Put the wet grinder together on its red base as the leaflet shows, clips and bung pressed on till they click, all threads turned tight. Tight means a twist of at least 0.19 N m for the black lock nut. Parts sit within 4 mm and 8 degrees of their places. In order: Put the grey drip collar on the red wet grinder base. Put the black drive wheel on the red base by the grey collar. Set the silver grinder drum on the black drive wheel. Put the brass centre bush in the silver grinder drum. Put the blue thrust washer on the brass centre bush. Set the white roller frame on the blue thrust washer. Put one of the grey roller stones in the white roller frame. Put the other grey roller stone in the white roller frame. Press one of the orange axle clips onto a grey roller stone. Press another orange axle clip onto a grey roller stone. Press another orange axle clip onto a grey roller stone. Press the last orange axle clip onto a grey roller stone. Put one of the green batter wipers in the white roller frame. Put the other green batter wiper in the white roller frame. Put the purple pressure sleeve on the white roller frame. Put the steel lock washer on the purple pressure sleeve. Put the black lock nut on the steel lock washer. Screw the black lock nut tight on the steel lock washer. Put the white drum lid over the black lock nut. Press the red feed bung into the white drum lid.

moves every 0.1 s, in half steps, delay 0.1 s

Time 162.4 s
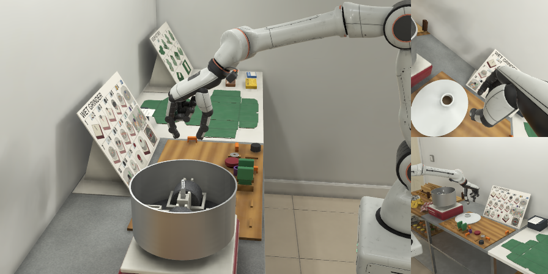C524 R490640571499600503400499507027t522533677i522600678m509562606r486557594l470556584e616554533

R502534605504498500500
R502534605506500501500
R503532603506500501500
R503532603504498500500
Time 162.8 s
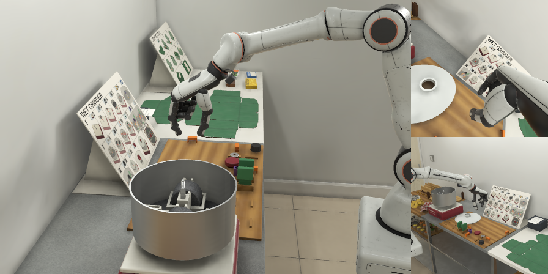C524 R490648594500600506400499506027t522533677i522600678m509562606r486557594l470556584e609558542

R502534605504498500500
R501534602506498501500
R501534604
R501534604506500501500
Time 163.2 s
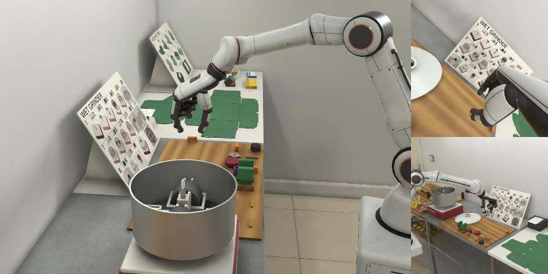C524 R491656617500600509400500503027t522533677i522600678m509562606r486557594l470556584e601566555

R501536602506498501500
R502536600
R502540600504500500500
R501542593506500501500
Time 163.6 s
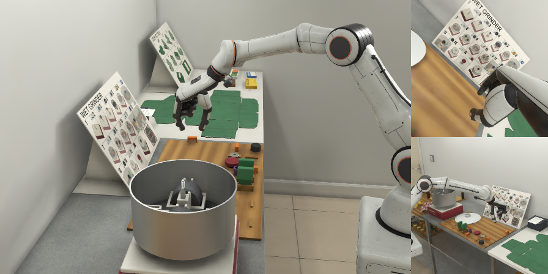C524 R491664640501599511400501502027t522533677i522600678m509562606r486557594l470556584e595578568

R500542581505498503500
R501536555
R500526529504500502500
R500512509
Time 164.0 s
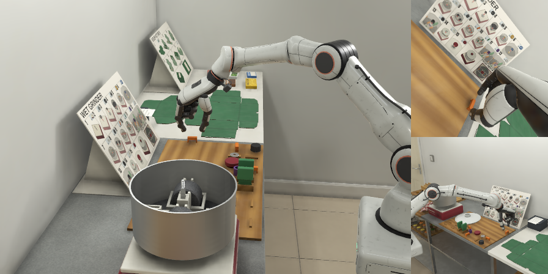C524 R492674656501599513400501501027t522533677i522600678m509562606r486557594l470556584e592588577

R500502500
hold
hold
hold
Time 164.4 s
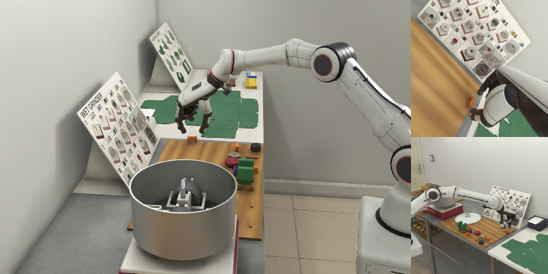C524 R491675657500599514400500501027t522533677i522600678m509562606r486557594l470556584e592588577

hold
R500496496
hold
R500496496
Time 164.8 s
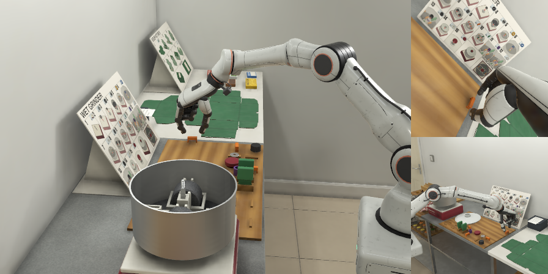C524 R491675656500599514400500501027t522533677i522600678m509562606r486557594l470556584e592588576

hold
hold
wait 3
R501508498500502500500
R501518498500504500500
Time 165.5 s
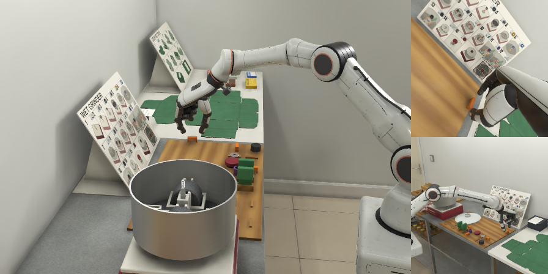C524 R491675656501599514400500502027t522533677i522600678m509562606r486557594l470556584e592588576

R502526496500504500500
R501526498500504500500
R501522498
R501514498
